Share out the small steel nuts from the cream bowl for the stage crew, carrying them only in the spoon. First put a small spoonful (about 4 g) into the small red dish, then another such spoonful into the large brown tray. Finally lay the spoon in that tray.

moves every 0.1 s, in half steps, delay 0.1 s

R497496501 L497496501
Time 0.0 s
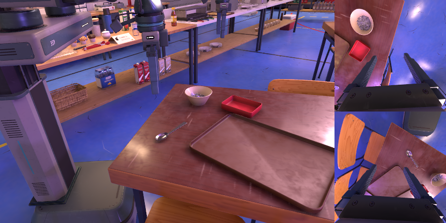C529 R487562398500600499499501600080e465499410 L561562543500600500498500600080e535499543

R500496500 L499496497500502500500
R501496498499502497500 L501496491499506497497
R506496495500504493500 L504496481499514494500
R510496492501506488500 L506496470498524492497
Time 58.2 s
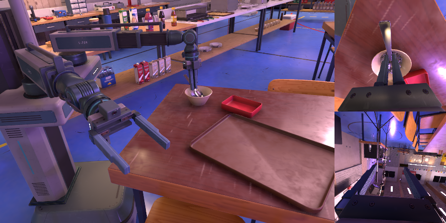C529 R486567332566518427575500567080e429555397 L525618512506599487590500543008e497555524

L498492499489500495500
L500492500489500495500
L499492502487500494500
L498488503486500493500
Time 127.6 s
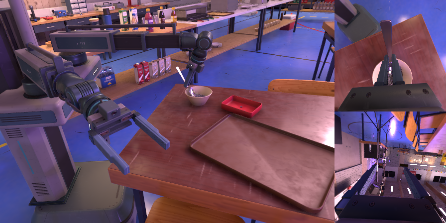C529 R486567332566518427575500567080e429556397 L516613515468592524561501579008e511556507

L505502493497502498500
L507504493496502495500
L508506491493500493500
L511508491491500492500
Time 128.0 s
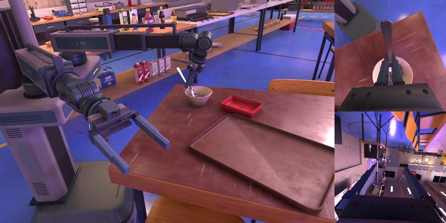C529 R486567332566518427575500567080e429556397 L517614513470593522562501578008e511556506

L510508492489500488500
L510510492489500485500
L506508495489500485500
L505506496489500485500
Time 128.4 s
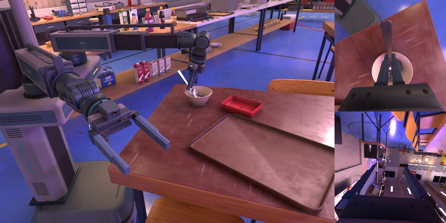C529 R486567332566518427575500567080e429556397 L519616511478596515562502578008e509556508

L502506497489500485500
L501504498489500485500
L503504499487500484500
L503502499487500484500
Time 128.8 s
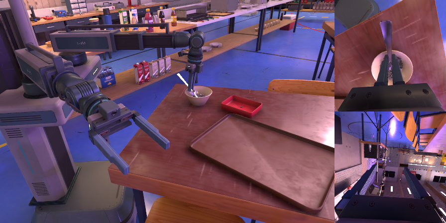C529 R486567332566518427575500567080e429556397 L520618511489599507562501578008e503556512

L501500498490500486500
L501498498492500487500
L500498500491500489500
L500498500491500489500
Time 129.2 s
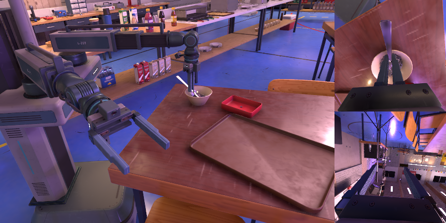C529 R486567332566518427575500567080e429556397 L521618510499600500562501578008e497556516

L500496500492500490500
L500496500492500490500
L500494500491500489500
L500494500491500489500
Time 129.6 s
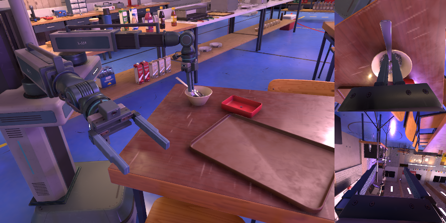C529 R486567332566518427575500567080e429556397 L521618510507600493562501578008e493556519

L500494500491500489500
L500494500492500490500
L500492500492500490500
L500492500491500489500
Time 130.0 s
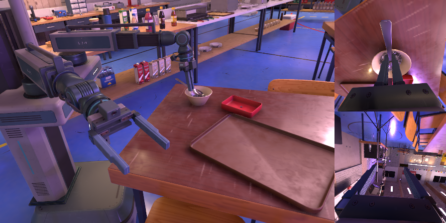C529 R486567332566517427575500567080e429556397 L522617510515598487562501578008e488556522

L496488502490500486500
L495486504489500485500
L494484505487500484500
L492482504487500484500
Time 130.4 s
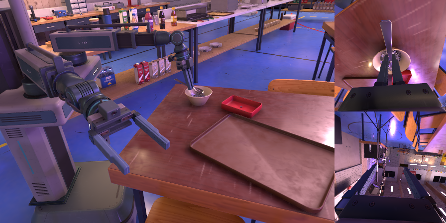C529 R486567332566517427575500567080e429556397 L522615510524595480562501578008e482556526

L491480506487500484500
L490478508488500482500
L492478509487500484500
L493478507489500485500
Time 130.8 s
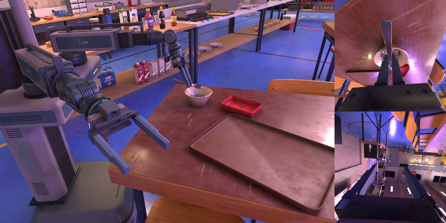C529 R486567332566517427575500567080e429556397 L520612511535589472562500578008e473556531

L494484505491500489500
L494488501495500494500
L497494501498500496500
hold
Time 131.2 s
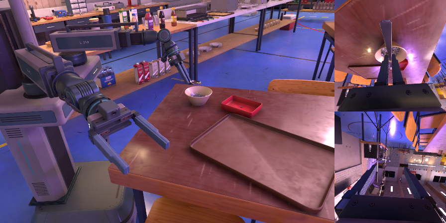C529 R486567332566517427575500567080e429556397 L519608512542584466562500578008e468556535

L499498502
hold
hold
R499496502
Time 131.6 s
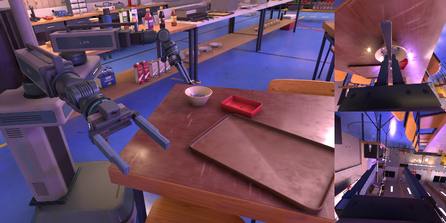C529 R486567332566517427575500567080e429556397 L519608512543584466562500578008e467556535

R499486502e500490500 L499488502e500490500
R499472502e500476500 L499474502e500476500
R499462502e500464500 L499462502e500464500
R499464502e500466500 L497464501e500466500
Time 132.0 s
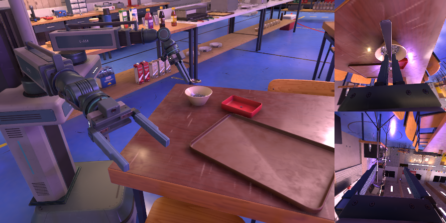C529 R486564332566517427575500567080e429553397 L519606512543584466562500578008e467553535

R499476502e500478500 L497476501e500478500
hold
hold
hold
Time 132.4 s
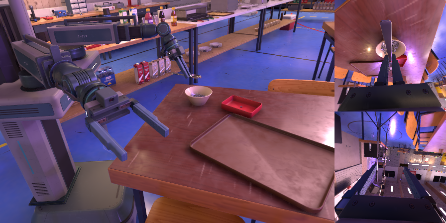C529 R486560332566518427575500567080e429548397 L519601512543584466562500578008e467548535

R497496501 L501500503501504503500
L501504506504508505500
L502510508507514507500
L503514509509518511500
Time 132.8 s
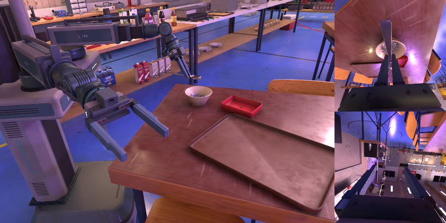C529 R486560332566517427575500567080e429549397 L519602512539585466566500576008e469549535

L506518512514522515500
L508520513516526516500
L506518512519526515500
L506518512520526516500
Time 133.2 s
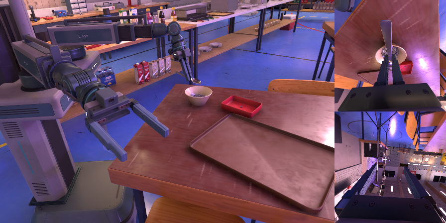C529 R486560332566517427575500567080e429549397 L521606515524592469578501563008e479549536

L506516509523524516500
L506514509525520517500
L502510504527514517500
L500508500530510516500
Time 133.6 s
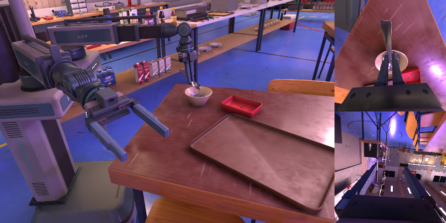C529 R486560332566517427575500567080e429549397 L522610517509598483587501550008e491549531

L497504501530506516500
L496500502530502516500
L495494504532500517500
L495488504532500517500
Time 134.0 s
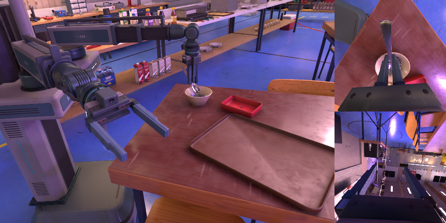C529 R486560332566518427575500567080e429548397 L522611517496600506589501547008e499548519

L497484508532500517500
L497478508532500517500
L497476508527500517500
L495476507524500514500
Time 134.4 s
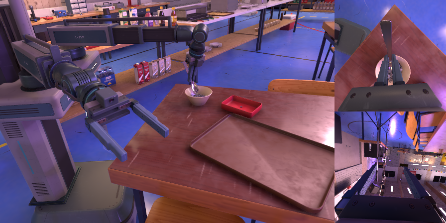C529 R486560332566518427575500567080e429548397 L521608518484594529588501547008e507548508

L497480505518500510500
L498486503513500506500
L498492503
hold
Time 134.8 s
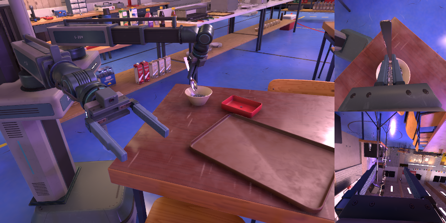C529 R486560332566518427575500567080e429548397 L521604519477589540588502547008e511548502

hold
R499502502 L499502502
R499514502e500518500 L499516502e500518500
R499528502e500532500 L499530502e500532500
R499534502e500538500 L499536502e500538500
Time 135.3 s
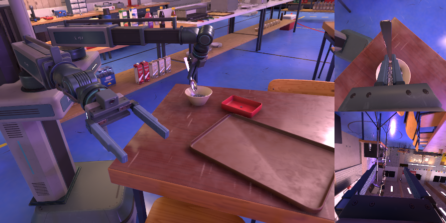C529 R486561332566518427575500567080e429550397 L521606519477589540588502547008e511550501

R497528501e500532500 L499528502e500532500
Re500516500 L499512502e500516500
Le500502500
R498496503
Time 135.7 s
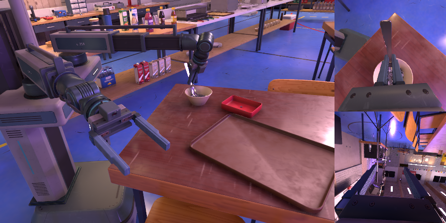C529 R486567332566517427575500567080e429556397 L521612519477589540588502547008e511556501

hold
hold
hold
L498500499498500499500
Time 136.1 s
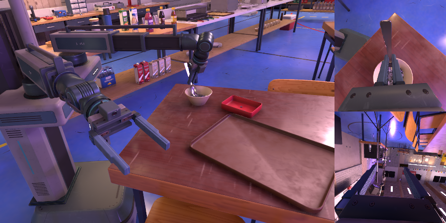C529 R486567332566518427575500567080e429556397 L521612519477589540588502547008e511556501

L498502499497500498500
L501506496492498494500
L503510495488498492500
L505512493486500493500
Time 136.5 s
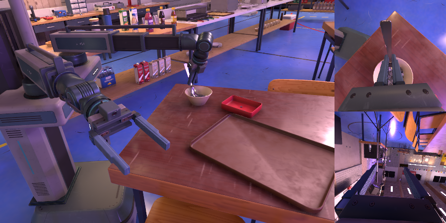C529 R486567332566518427575500567080e429556397 L521613518479590537588501547008e511556502

L504512491484500491500
L506512487482500490500
L506510487482500490500
L505510489482500490500
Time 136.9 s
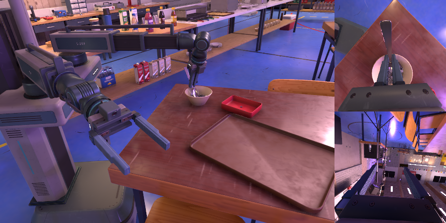C529 R486567332566518427575500567080e429556397 L523616516484595527588501547008e508556506

L503508492482500490500
L501506496484500491500
L501504496484500491500
L502504497484500489500
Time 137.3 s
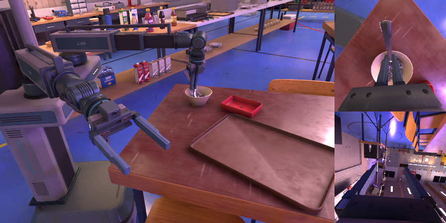C529 R486567332566518427575500567080e429556397 L524618514491598515588501547008e505556511

L501502498485500490500
L498500499484500491500
L498500499486500493500
L500498500486500493500
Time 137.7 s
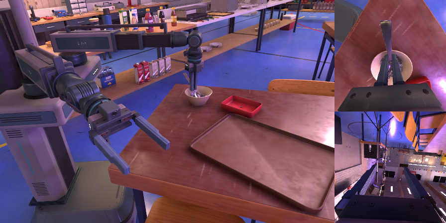C529 R486567332566518427575500567080e429556397 L524619513498600503588501547008e501556516

L500496500487500494500
L500496500487500494500
L499494497490500493500
L498494499490500493500
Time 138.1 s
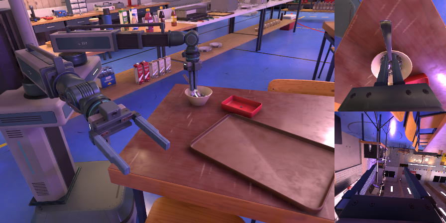C529 R486567332566517427575500567080e429556397 L524619513502600493588501547008e498556521

L498494499487500494500
L500492500487500494500
L501492498487500494500
L501492498488500492500
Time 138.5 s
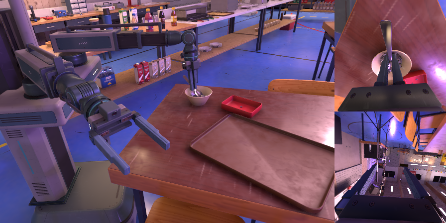C529 R486567332566517427575500567080e429556397 L525618512507599485588501547008e495556525

L499490502488500492500
L496490502487500494500
L496488502486500493500
L495484507482500490500
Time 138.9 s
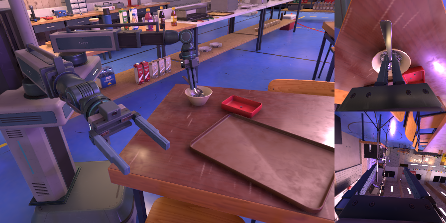C529 R486567332566517427575500567080e429556397 L525617512512596476588500547008e492556530

L494482513481500489500
L490480515481502489500
L489478516482500490500
L489478516482500490500
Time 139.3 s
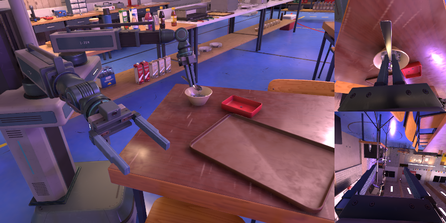C529 R486567332566517427575500567080e429556397 L524613514519591464588500547008e487556538

L491480516484500491500
L494484513487500494500
L495488507493500495500
hold
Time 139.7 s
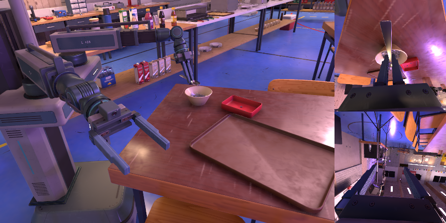C529 R486567332566517427575500567080e429556397 L522610517524585454588500547008e482556545

hold
hold
hold
hold
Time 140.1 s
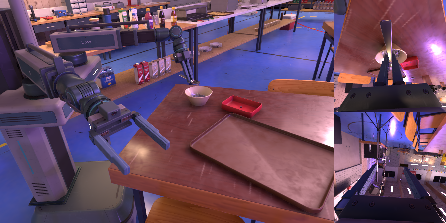C529 R486567332566517427575500567080e429556397 L522609518525585453588500547008e481556546

R497492501 L497492501
R497478501e500482500 L499480502e501482503
R499464502e500468500 L499464502e501468503
R499460502e500462500 L499460502e501462503
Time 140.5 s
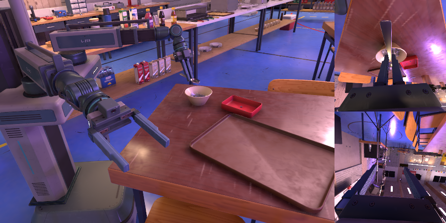C529 R486565332566517427575500567080e429554397 L522607518525585453588500547008e481554546

R499466502e500468500 L497466501e499468502
R497480501e500484500 L497480501e500484500
hold
hold
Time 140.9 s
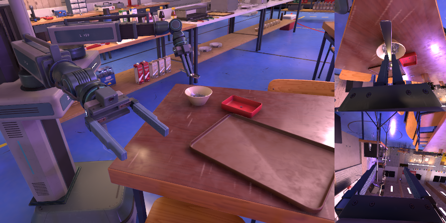C529 R486559332566518427575500567080e429548397 L522601518525585453588500547008e481548546

L502500501502504501500
L503504502503510502500
L507508505507516505500
L508512506511524505500
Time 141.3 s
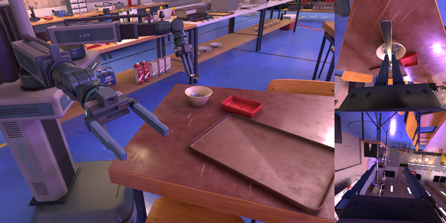C529 R486559332566517427575500567080e429548397 L522602518522586454590500543008e483548546

L513516506515530506500
L515518506518530505500
L515516506521530505500
L515516503521530505500
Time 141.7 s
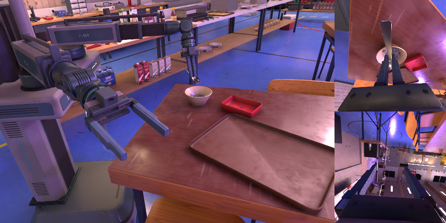C529 R486559332566517427575500567080e429548397 L525606519509592462597500523008e493548544

L514516500524530504500
L513514499527526504500
L508512498529522501500
L507510497532518500500
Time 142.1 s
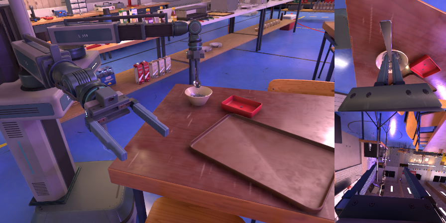C529 R486559332566518427575500567080e429548397 L529610519500598478600501502008e503548536

L504506498534510499500
L501502498537502499500
L497496501537500499500
L498490503537500499500
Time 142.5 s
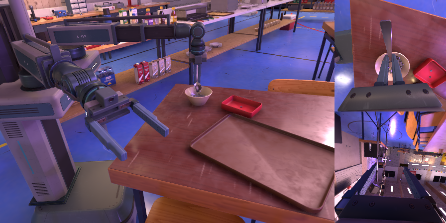C529 R486559332566518427575500567080e429548397 L530611518499600504600501496008e505548522

L500484507540500498500
L499478509540500498500
L498476510536500498500
L499474509530500499500
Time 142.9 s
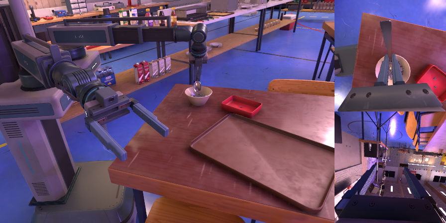C529 R486559332566518427575500567080e429548397 L530608520500595532600501496008e505548508

L498478506523500499500
L499484504514500500500
L498492503507500500500
hold
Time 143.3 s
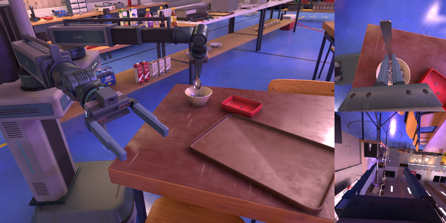C529 R486559332566518427575500567080e429548397 L530604521500589546600502496008e505548500

hold
R499498502 L499500502
R499508502e500512500 L499508502e502512501
R499522502e500526500 L499524502e500526500
R499532502e500536500 L499534502e500536500
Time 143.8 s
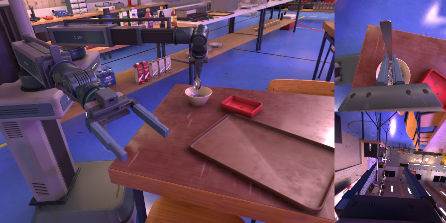C529 R486560332566517427575500567080e429549397 L530605521500589546600501496008e506549500

R499534502e500536500 L499534502e500536500
R497522501e500526500 L497522501e500526500
L497508501
hold
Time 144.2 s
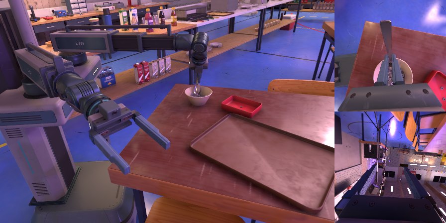C529 R486567332566517427575500567080e429556397 L530612521500589546600501496008e506556500

hold
hold
L499498502
hold
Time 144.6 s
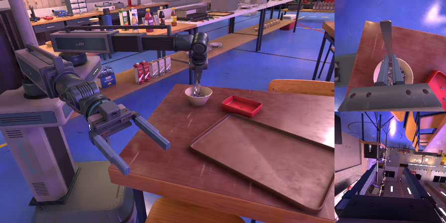C529 R486567332566517427575500567080e429556397 L529612521500589546600501496008e505556500

L500500500497500501500
L498502499496500499500
L498504496493500500500
L498508492488500499500
